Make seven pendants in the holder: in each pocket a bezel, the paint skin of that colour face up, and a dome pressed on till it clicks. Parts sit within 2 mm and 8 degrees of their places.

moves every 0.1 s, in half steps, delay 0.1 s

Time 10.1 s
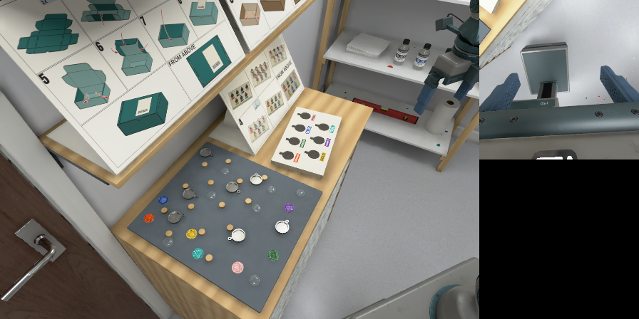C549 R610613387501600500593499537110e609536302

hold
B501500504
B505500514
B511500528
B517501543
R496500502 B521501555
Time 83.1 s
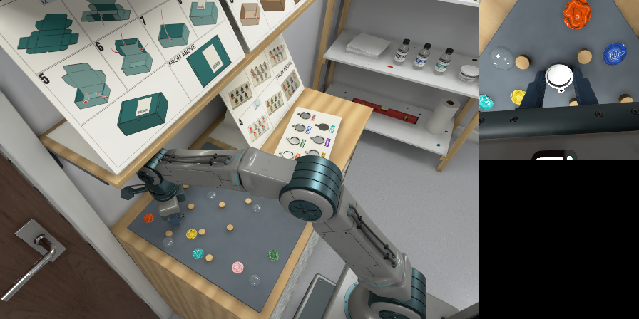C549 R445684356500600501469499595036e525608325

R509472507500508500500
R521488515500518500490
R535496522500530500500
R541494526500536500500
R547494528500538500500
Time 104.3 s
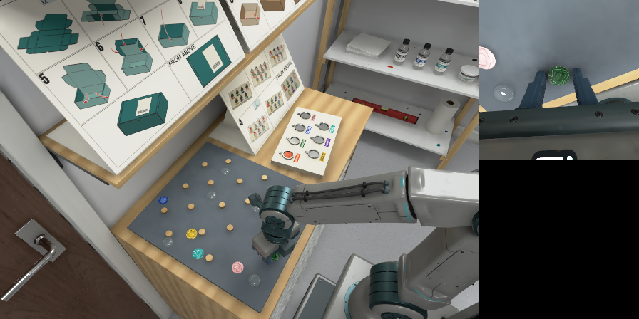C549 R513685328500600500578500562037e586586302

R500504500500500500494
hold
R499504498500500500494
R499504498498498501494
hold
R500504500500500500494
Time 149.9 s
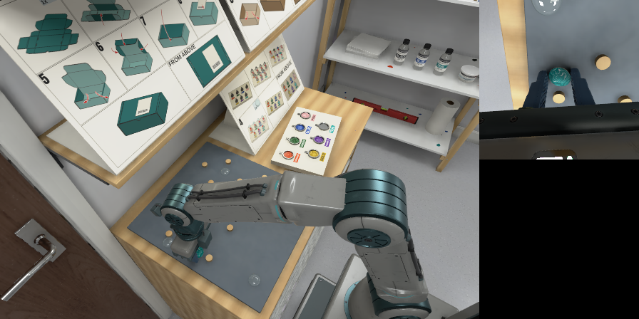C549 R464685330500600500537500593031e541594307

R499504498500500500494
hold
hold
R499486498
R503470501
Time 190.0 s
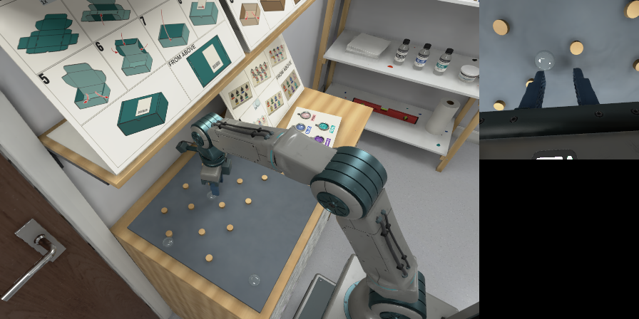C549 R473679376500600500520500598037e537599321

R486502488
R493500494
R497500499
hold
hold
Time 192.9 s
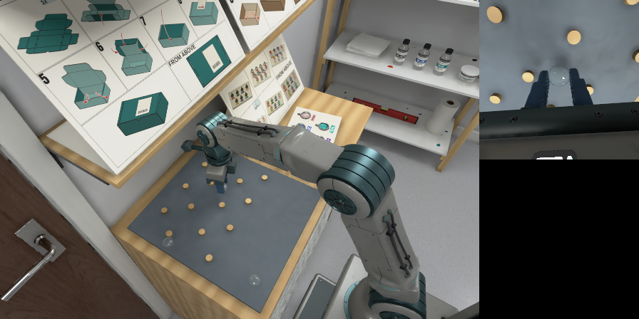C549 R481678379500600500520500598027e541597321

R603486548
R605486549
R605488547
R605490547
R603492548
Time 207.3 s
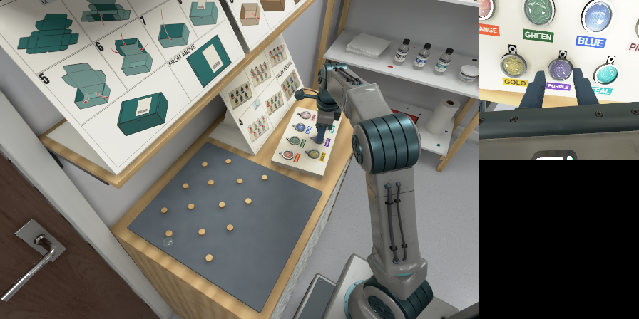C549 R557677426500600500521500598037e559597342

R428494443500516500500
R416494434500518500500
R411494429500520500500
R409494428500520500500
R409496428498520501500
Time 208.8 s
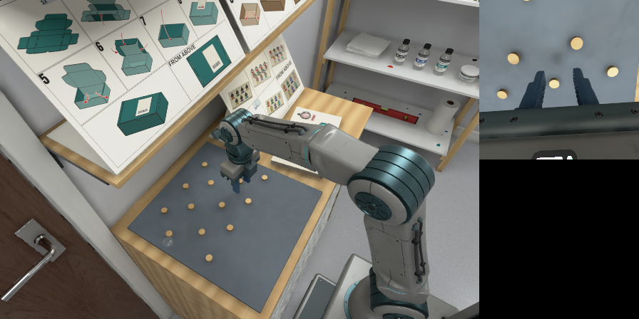C549 R488675372500600500567499574037e549592314

R409506428498520501500
R409508428498520501500
R409508428500518500500
R411508427500518500500
R411510429501520502500
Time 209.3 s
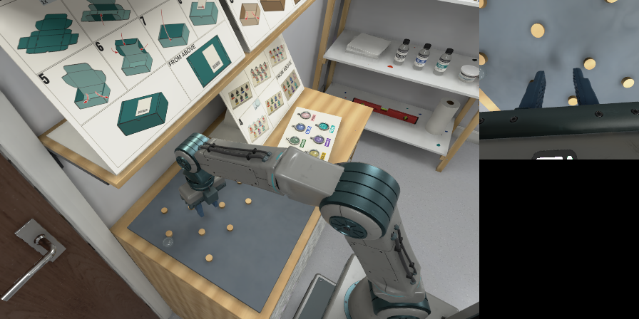C549 R467677356501600500578499563037e539596311

R415512432499520503500
R422510438500516500500
R434508447500514500500e453532476
R451508460500510500500
R467506473499506503500
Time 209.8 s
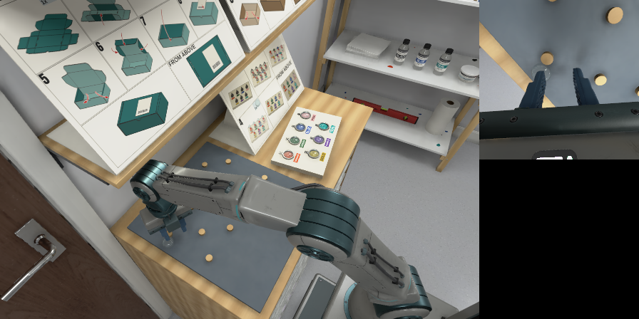C549 R447679340501600500587499550037e526603305

R480502484498504501500
R491500493
R495500498
hold
hold
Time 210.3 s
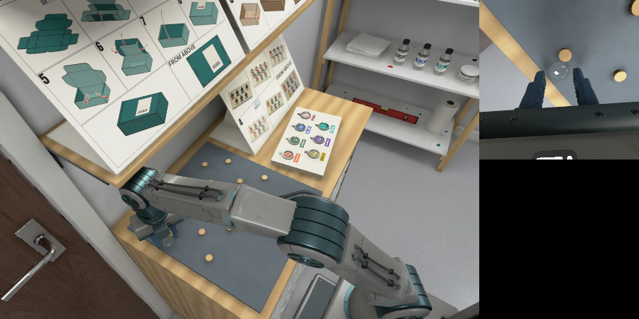C549 R443679337500600500588500548037e522606304

hold
R500510500501506502500
R500520500503510501500
R499522498
R500514500
R500506500
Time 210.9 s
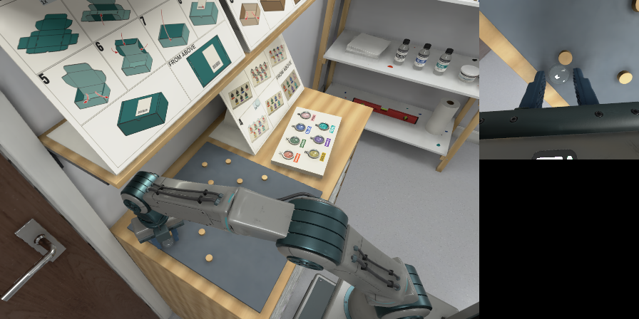C549 R443683337500600501590500544037e522607303

hold
R500500500500500500486
hold
hold
hold
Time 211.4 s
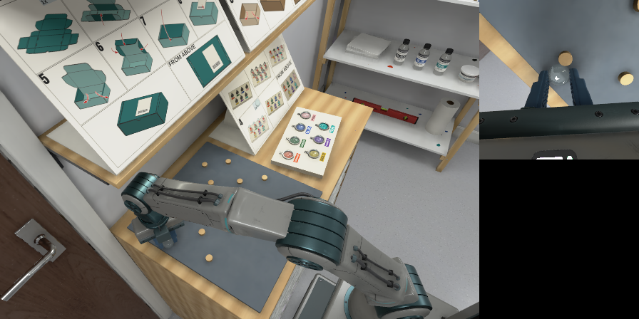C549 R443683337500600501590500544027e522607303

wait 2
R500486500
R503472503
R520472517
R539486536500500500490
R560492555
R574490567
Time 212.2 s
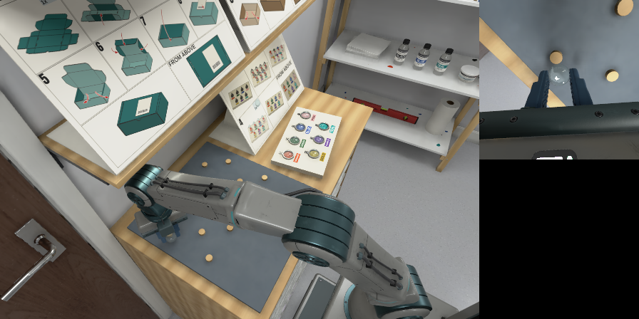C549 R447679341500600501590500544027e525604304

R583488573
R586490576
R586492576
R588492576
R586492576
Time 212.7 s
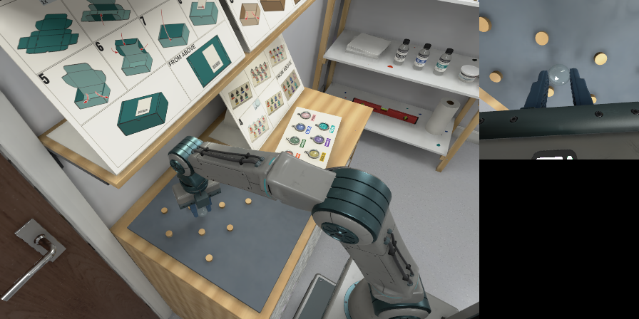C549 R467677359500600500590500544028e537597310

R586492576
R586492576
R586492576
R586494576e522494517
R586494576e518496516
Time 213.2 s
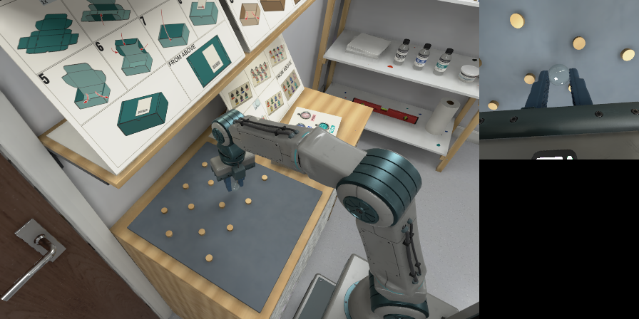C549 R492675380500600500590500544027e548593317

R588496576e516498522
R587496578e513498525
R587496578e510502528
R586496576e506504530
R586496576
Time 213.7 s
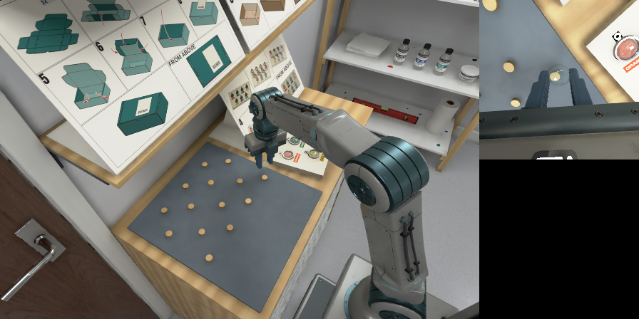C549 R512674397500600500590500544027e551592322

R586496576
R586498576
R587500578
R587500578
R586502576
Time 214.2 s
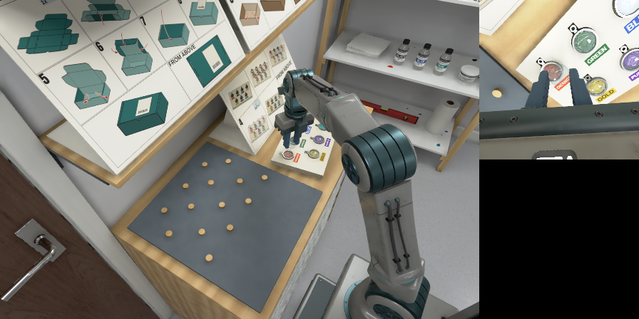C549 R535673417500600500590500544027e552595333

R588504576
R586504576503500501500
R577506570
R565506557
R548506543e504526542
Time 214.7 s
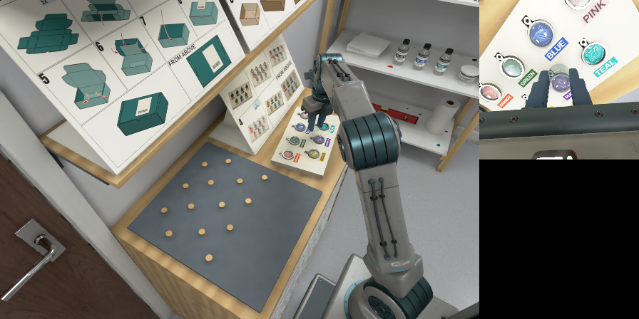C549 R557674435499600500590500544027e554602349

R535504531e502520532
R521502519
R514502512
R507502506
hold
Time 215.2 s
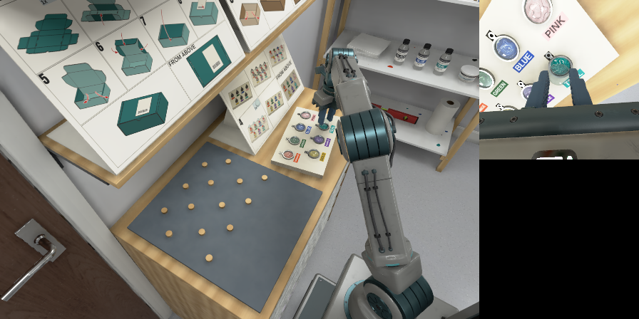C549 R566675443500600501590500544027e556606356

hold
hold
R499510498
R499522498
R499524498
R500518500
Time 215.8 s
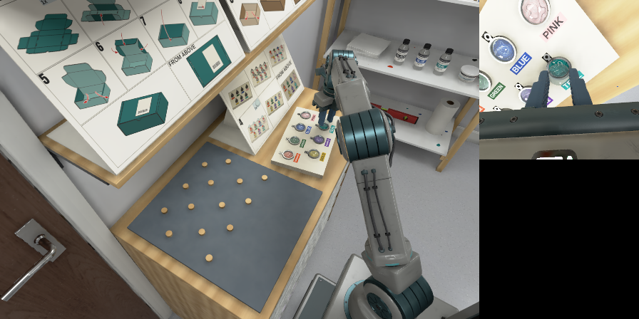C549 R566677443500600501590500544027e556606356

R500514500
R500516500
R500518500
R500524500
R500524500
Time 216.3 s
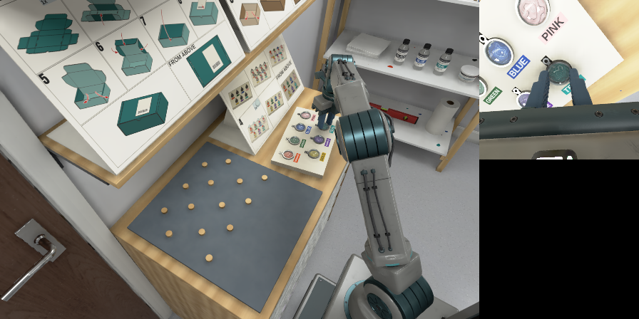C549 R566680443500600502590500544027e555607356

R500522500
R500512500
R500504500
R500502500
hold
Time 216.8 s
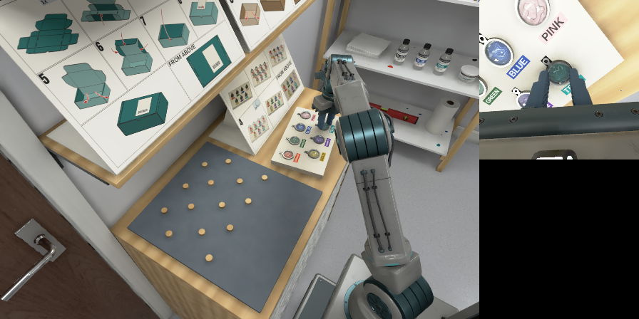C549 R566680443500600501590500544027e555607356

hold
R500502500498500501511
hold
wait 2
R500492500
R500478500
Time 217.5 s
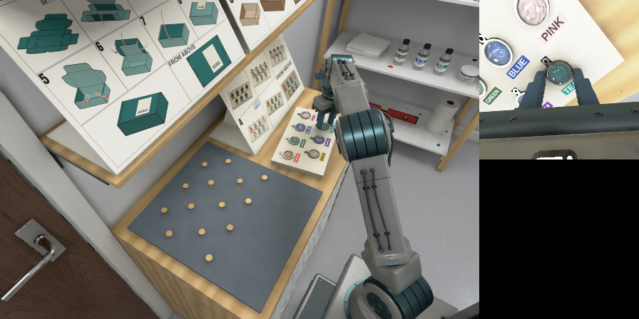C549 R566680443499600500590500544038e555607357

R506462500
R519452499
R536442498500500500540
R550430496500500500540
R557428496500500500540
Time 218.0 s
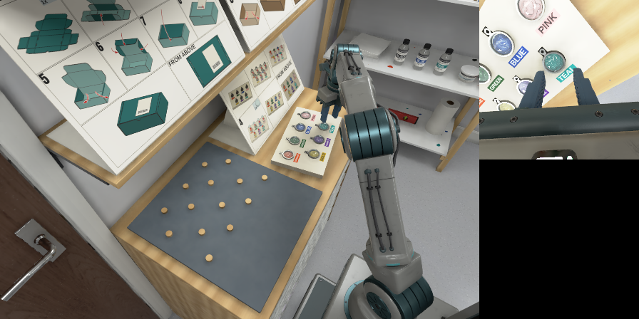C549 R571669443499600500590500544058e560605355

R553436497500500500537
R540454498
R530468498
R518482497
R508490499
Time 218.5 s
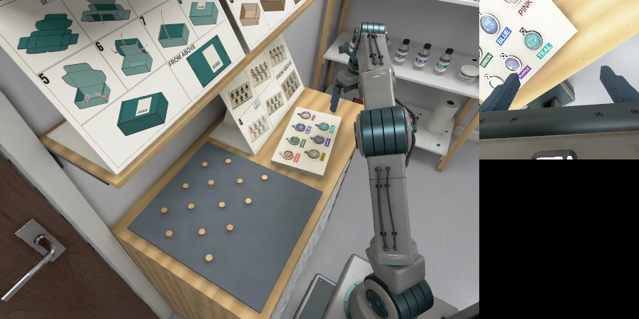C549 R581656442499600501590500544110e564603356

R503496501
hold
hold
hold
hold
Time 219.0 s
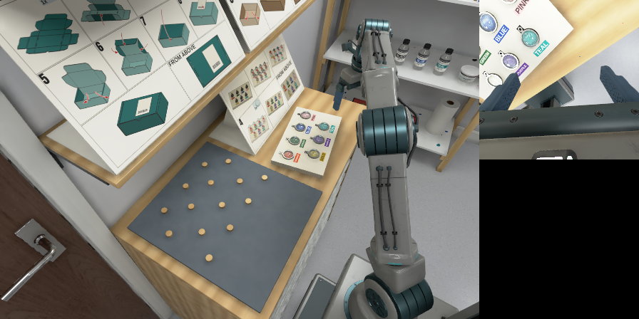C549 R582655442499600500590500544110e565603356

hold
hold
hold
hold
hold
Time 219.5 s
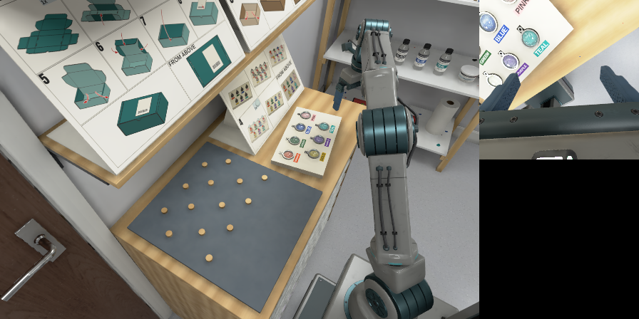C549 R582655442499600500590500544110e565603356

hold
hold
hold
hold
hold
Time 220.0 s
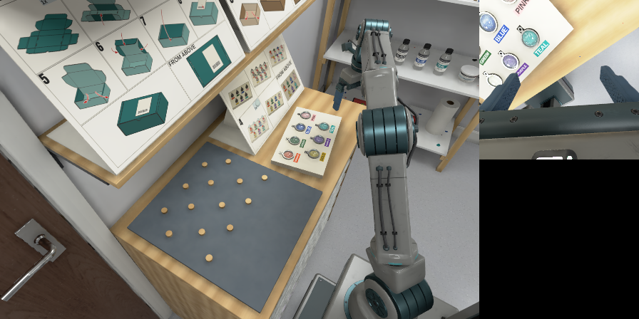C549 R582655442499600500590500544110e565604356

done
